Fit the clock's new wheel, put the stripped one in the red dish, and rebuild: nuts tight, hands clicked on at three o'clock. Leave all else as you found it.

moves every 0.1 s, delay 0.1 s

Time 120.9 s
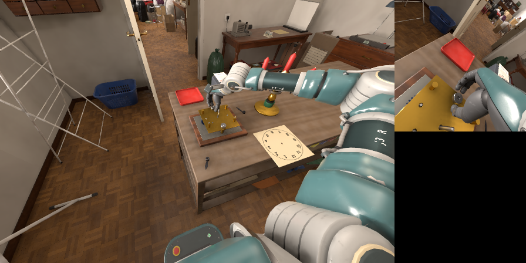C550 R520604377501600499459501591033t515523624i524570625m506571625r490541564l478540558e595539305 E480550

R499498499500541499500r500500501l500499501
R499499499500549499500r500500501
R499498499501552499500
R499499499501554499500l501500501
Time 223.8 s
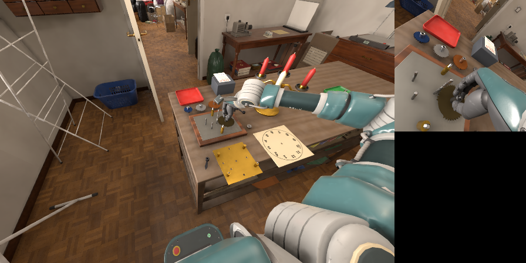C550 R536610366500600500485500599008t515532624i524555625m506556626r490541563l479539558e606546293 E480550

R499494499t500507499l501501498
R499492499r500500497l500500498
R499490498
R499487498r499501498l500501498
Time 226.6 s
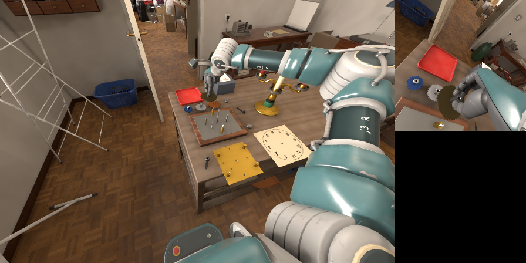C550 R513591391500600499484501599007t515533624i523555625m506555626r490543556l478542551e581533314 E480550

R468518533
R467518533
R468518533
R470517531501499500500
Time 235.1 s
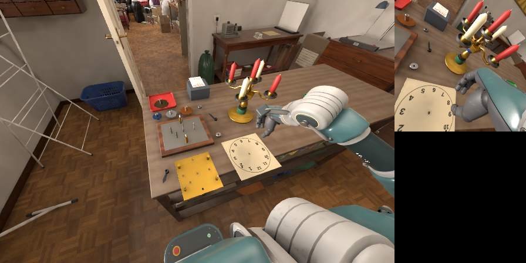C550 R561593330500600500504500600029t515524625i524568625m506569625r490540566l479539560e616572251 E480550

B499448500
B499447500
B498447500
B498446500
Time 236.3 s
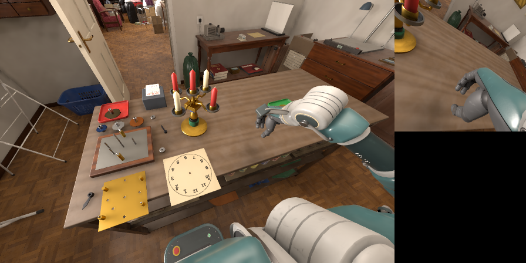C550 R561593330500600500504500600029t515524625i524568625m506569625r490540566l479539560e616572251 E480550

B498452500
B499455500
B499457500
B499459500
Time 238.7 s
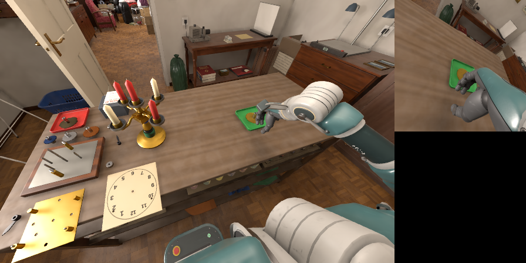C550 R564595339500600500502500600029t515524625i524568625m506569625r490540566l479539560e619569256 E480550

R514508545500497500500e499489520
R514507545501497500500
R514507545501496500500
R514507544501496500500
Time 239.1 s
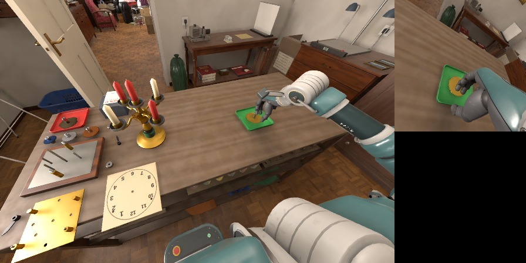C550 R571599359500600499497500600029t515524625i524568625m506569625r490540566l479539560e618562266 E480550

R514507543501497500500
R512507540501497500500
R509509530
R505511518
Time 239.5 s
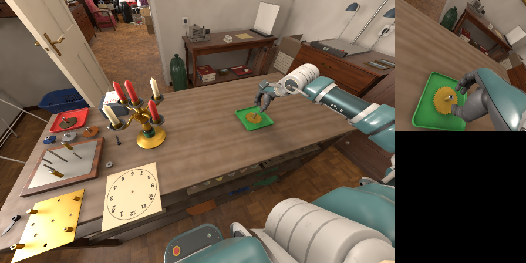C550 R576602375500600500492500600029t515524625i524568625m506569625r490540566l479539560e615554276 E480550

R502507506
hold
R500499498500499500500
R499499499
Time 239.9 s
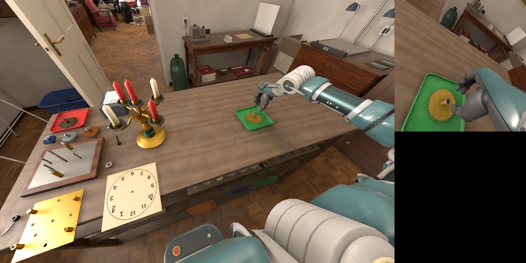C550 R577604377500600500492500600029t515524625i524568625m506569625r490540566l479539560e615553277 E480550

hold
hold
hold
R497507496
R494515493
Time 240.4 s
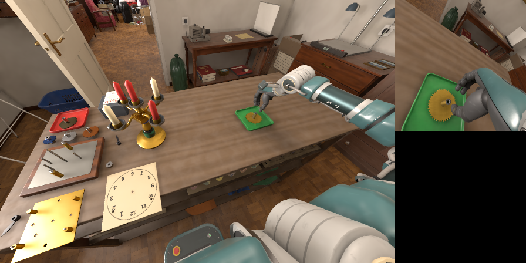C550 R577604377500600500492500600029t515524625i524568625m506569625r490540566l479539560e615553277 E480550

R495517494
R497515496
R499514498
R499513499
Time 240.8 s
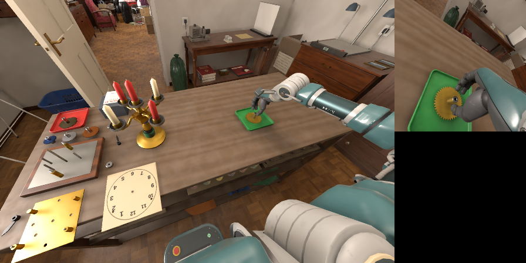C550 R575612376500600500492500600029t515524625i524568625m506569625r490540566l479539560e615554277 E480550

R500508499
hold
hold
Rt500504500i500499500m500498500
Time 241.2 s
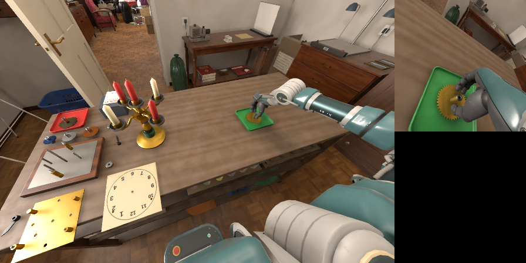C550 R576615376500600500492500600029t515524625i524568625m506569625r490540566l479539560e615554278 E480550

Rt500506500i500496500m500496500
hold
Rt500505500i500496500m500496500
Rt500504500i500496500m500496500
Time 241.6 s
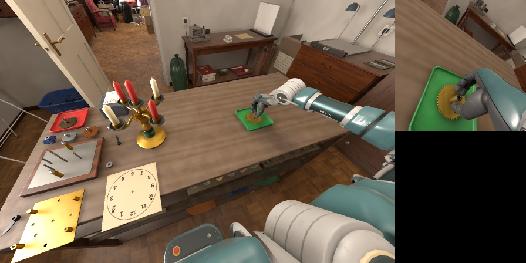C550 R576615376500600500492500600019t515531625i524564625m506565625r490540566l479539560e615554278 E480550

Rt500505500i500496500m500496500
Rt500505500i500496500m500496500
Rt500500499i500496500m500496500
R499499499i500496500m500496500
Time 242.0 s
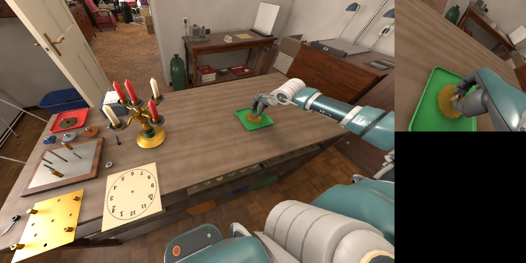C550 R576615376500600500492500600011t515534625i524560625m506561625r490540566l479539560e615554278 E480550

Rt500498500i500496500m500501500
Ri500495500
Ri500497500
Rt500504499i499499499m500497499r500500499l500500499
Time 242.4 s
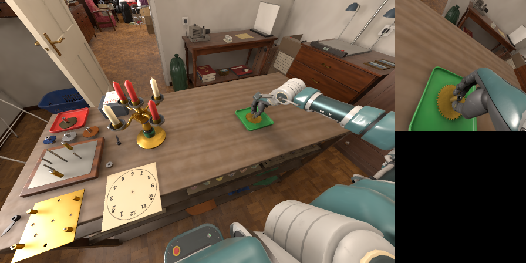C550 R575615376500600500492500600012t515532625i524556626m506561625r490540566l479539560e615554278 E480550

Rt500505498m500496499r500500497l500500498
Rt500505498i499499499m500496499l500500497
Ri500497499m500497500r500500497
Rt500505499m500497499r500500497l500500498
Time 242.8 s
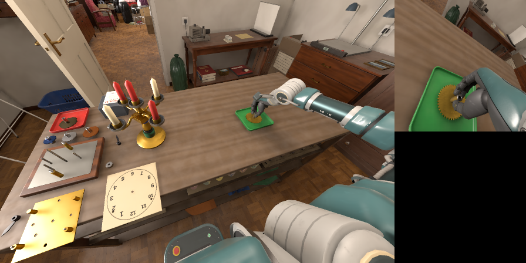C550 R576615376500600500492500600009t515533624i523556625m506558625r490540563l479539557e615554278 E480550

R499496498t501506499m500496499r500500497l501501498
R499493498r500500497l501501498
R499490499r500501498l500501498
R499488499t500506498r500501498l500501498
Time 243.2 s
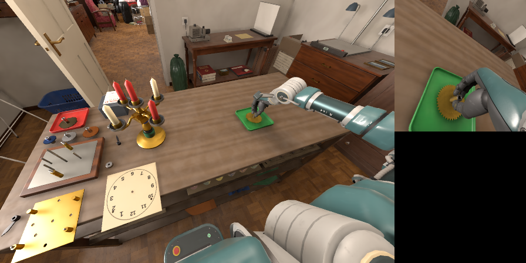C550 R575613376500600500492500600008t516533624i524555625m506558625r490541560l479540554e615554277 E480550

R499485499
R499483499t500507498i499497499r500501498l500501498
R499488498t500508498m499495498
Rt500509498i499496499r499501498
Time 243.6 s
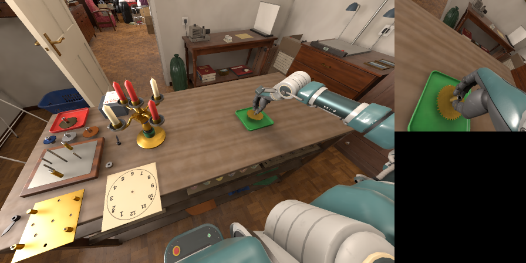C550 R575607376500600500492500600008t515534624i524555625m506558625r490542557l478541552e615554277 E480550

R500498499m500495497l500500499
Rr500501499
R499497498m500494497r500501499
R497487491
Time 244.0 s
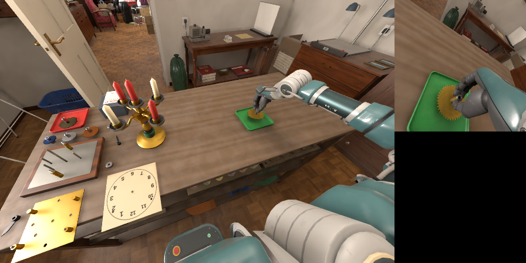C550 R575607376500600500492500600008t515534624i524555625m506558625r490543556l478541551e615554277 E480550

R494478482
R488478468
R484485457
R483489452
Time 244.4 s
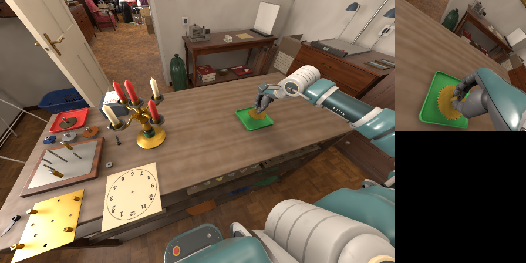C550 R571599364500600500492500600007t515534624i524555625m506557625r490543556l478541551e617558269 E480550

R483489451500500499500
R482489451
R482489451
R483490453
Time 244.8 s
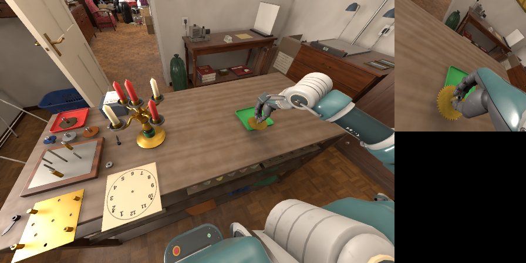C550 R565596346501600501492499600007t515534624i524555625m506557625r490543556l478541551e619563260 E480550

R484491455
R486493463e500512483
R489494472
R493497485
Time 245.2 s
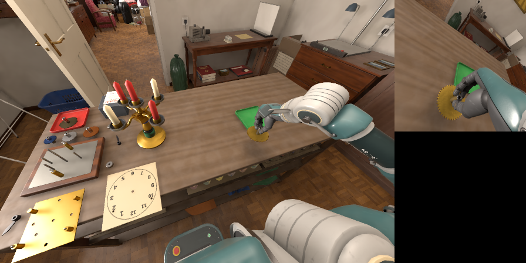C550 R559592329501600501492499600007t515534624i524555625m506557625r490543556l478541551e620569251 E480550

R497499495
Rt499509497
hold
R499499499500501500500
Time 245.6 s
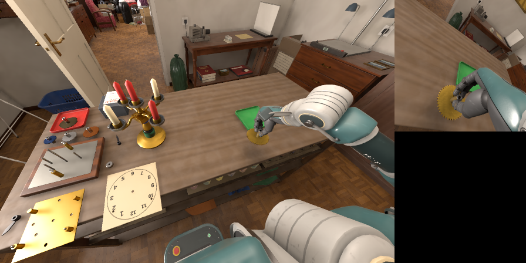C550 R558592327500600500492500600007t515534624i524555625m506557625r490543556l478541551e619569250 E480550

hold
B500502500
B500506500
B500513500
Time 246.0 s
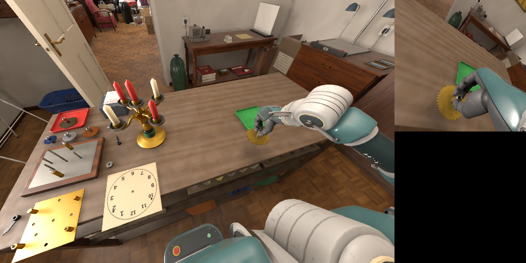C550 R558592327500600500493500600007t515534624i524555625m506557625r490543556l478541551e619569250 E480550

B501520500
B501527501
B501534501
B501540501
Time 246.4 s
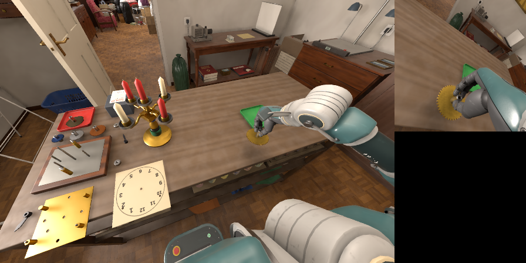C550 R558592327500600500492500600007t515534624i524555625m506557625r490543556l478541551e621569251 E480550

B502546500
B502550500
B502555501
B501560501
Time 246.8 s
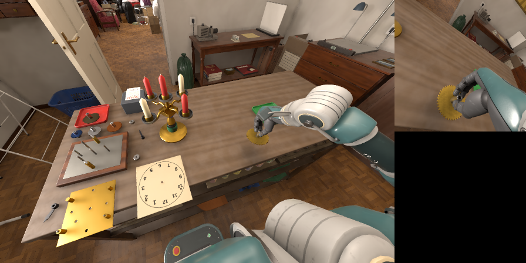C550 R558592327500600500492500600007t515534624i524555625m506557625r490543556l478541551e622569251 E480550

B502564501
B502567501
B502570501
B502572501
